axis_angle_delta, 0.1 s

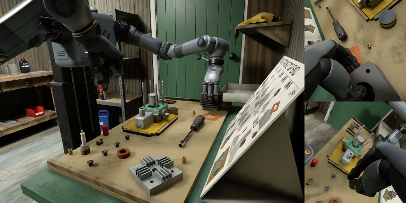R 464 -289 215, 0 0 -100, -5 100 0, 0, tips 14 38 123, 24 48 124, 6 44 69, -13 42 61. L 618 195 88, -2 30 -96, -5 95 30, 38, tips 17 -19 124, 26 -74 125, 6 -74 124, -15 -74 121. Base. Camera 848 -650 301, -53 81 -26, 84 54 -5

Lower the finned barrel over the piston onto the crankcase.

right position: 0.0 0.0 0.0; thumb: 0.0 0.3 -0.1; index: 0.0 0.2 0.0; middle: 0.0 0.0 0.0; ring: 0.0 0.0 0.0
left position: 0.0 0.0 -0.2; rotation: -0.37 -0.88 -0.31 0.1; gripper: 3.8; thumb: 0.0 -0.1 0.0; index: 0.0 0.0 0.0; middle: 0.0 0.0 0.0; ring: 0.0 0.0 0.0
base: 0.0 0.0 0.0
